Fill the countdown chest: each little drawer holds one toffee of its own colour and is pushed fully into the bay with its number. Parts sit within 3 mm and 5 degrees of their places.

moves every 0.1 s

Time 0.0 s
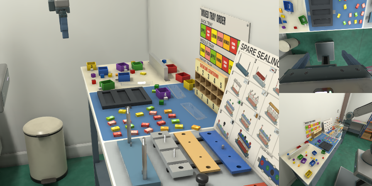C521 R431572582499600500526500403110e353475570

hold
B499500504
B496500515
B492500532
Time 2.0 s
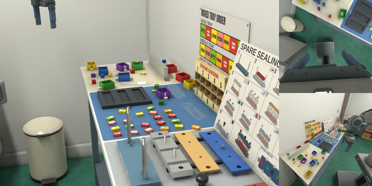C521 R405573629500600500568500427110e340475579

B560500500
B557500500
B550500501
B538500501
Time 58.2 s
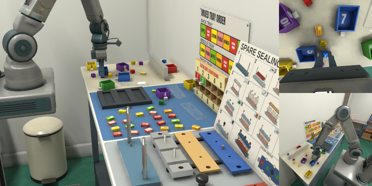C521 R452640669500600500518500402017e430507628

R500478501
R500473508
R501474517
R501481527
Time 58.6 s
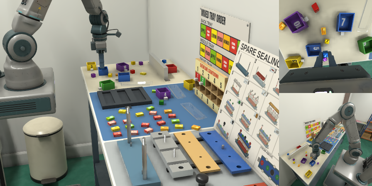C521 R452630673500600500518500402017e426503624

R502488532500501500500
R501494528e505506511
R501497520
R501499510
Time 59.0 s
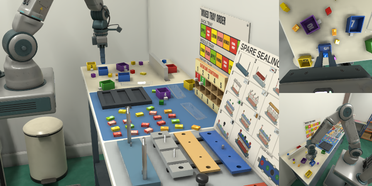C521 R452627684500600500517500401017e427505628

hold
hold
hold
hold
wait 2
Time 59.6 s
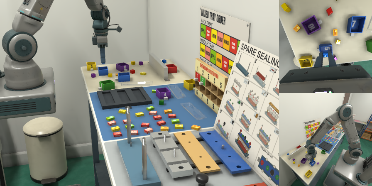C521 R452628684500600500517500401017e427505629

hold
hold
R498509499
R497518498
R497525498
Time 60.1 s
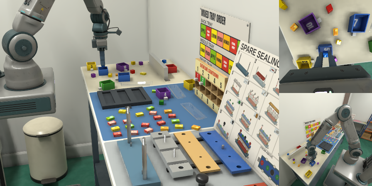C521 R451632683500600500517500401017e428507630

R498525499
R500520499
R500513500
R500506500
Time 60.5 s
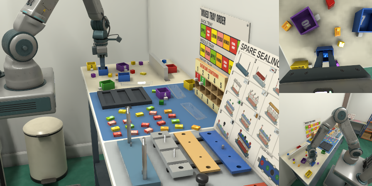C521 R451640683500600500517500401017e431510634

R500502500500500500510
R500500500500499500505
hold
R500500499500500500500
hold
R500500500
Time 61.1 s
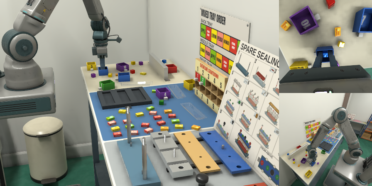C521 R451640683500600500517500402022e431511635

hold
hold
hold
R500489500500503500500
R500481501500507500500
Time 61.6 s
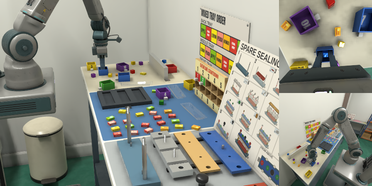C521 R451639683500600500516500401022e431510634

R500482502500516500500
R500490503499525500500
R500495504498531499500
R499497504498535499520
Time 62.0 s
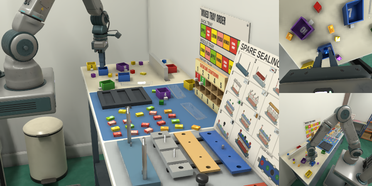C521 R451634684500600499484499401022e426507635

R499498504499536499500
R500498504499536499515e492500509
R500498505499536499500e492501509
R499498504499536498506e490501510
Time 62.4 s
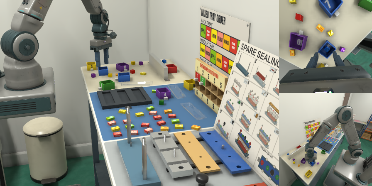C521 R451633686500600497437498422049e422507639

R499498504498536498500
R499498504498535498505
R500498504499532498500
R500498503500527498500
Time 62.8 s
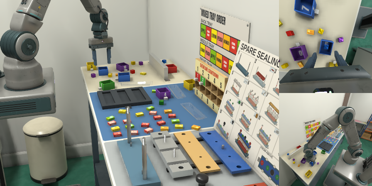C521 R451632688501600494408498461060e417508643

R500498502500520498500
R500499502499514499500
hold
R500500500500502500503
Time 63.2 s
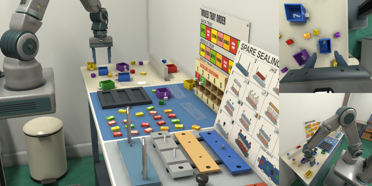C521 R450631689501600493402500482060e415508645

hold
hold
hold
hold
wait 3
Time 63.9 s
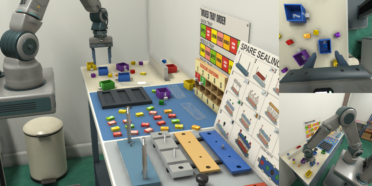C521 R450631689501600493402500482063e415508645

R500511500500500500493
R500521500
R500523500
R500517500
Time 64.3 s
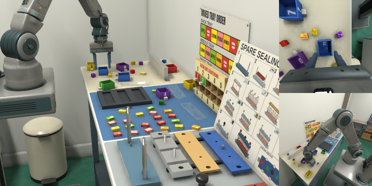C521 R451638689501600493402500482056e417511648

hold
R500503500
hold
R500500500500500500496
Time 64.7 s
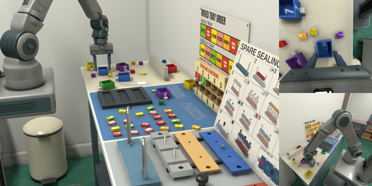C521 R450640689501600493402500482054e418512650

hold
hold
hold
R500500500500500500496
hold
